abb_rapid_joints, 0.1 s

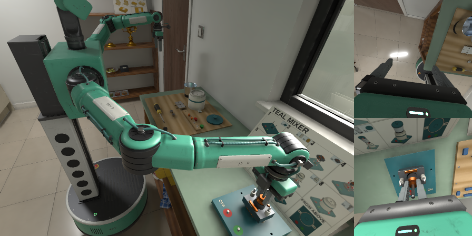R joints 90 72 -92 57 90 -88 -15, 571 -740 120, -1 -1 -100, 1 -100 1, 20. L joints 133 65 -119 94 108 -99 27, 553 457 314, 0 0 -100, 0 -100 0, 110. Torso joints 602. Base. Camera 183 -943 647, 30 77 -57, 94 -35 3
T_ROB_R: MoveAbsJ [89.9,71.6,-91.9,57.0,90.1,-88.4,-15.1], vmax, fine, tool0;
T_ROB_R: g_MoveTo 19.6;
T_ROB_L: MoveAbsJ [132.7,64.7,-119.4,94.5,107.8,-98.5,26.5], vmax, fine, tool0;
T_ROB_L: g_MoveTo 110.0;
Set_torso [602.3];
Set_base [0.0,0.0,0.0];

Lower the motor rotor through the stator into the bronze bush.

T_ROB_R: MoveAbsJ [89.8,71.6,-91.8,57.1,90.1,-88.3,-15.1], vmax, fine, tool0;
T_ROB_R: g_MoveTo 13.9;
